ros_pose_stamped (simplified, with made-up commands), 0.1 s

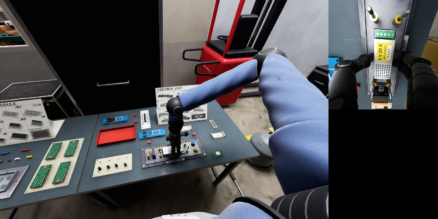R 520 -161 45, 0 0 -100, -100 1 0, 44, tips 0 -33 176, 15 33 178, -15 33 178. Base. Head -12 43. Camera 138 -23 781, 71 -14 -68, -20 -98 0
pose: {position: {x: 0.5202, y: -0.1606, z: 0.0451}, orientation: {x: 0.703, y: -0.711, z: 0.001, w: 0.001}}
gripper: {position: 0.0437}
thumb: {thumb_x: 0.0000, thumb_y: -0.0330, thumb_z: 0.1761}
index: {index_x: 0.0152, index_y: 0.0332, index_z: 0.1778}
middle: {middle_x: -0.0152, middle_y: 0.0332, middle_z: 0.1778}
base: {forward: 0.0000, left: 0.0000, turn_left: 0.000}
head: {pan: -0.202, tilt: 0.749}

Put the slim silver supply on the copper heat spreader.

pose: {position: {x: 0.5204, y: -0.1608, z: 0.0451}, orientation: {x: 0.703, y: -0.711, z: 0.001, w: 0.000}}
gripper: {position: 0.0407}
thumb: {thumb_x: 0.0000, thumb_y: -0.0340, thumb_z: 0.1761}
index: {index_x: 0.0152, index_y: 0.0343, index_z: 0.1778}
middle: {middle_x: -0.0152, middle_y: 0.0343, middle_z: 0.1778}
head: {pan: -0.204, tilt: 0.750}
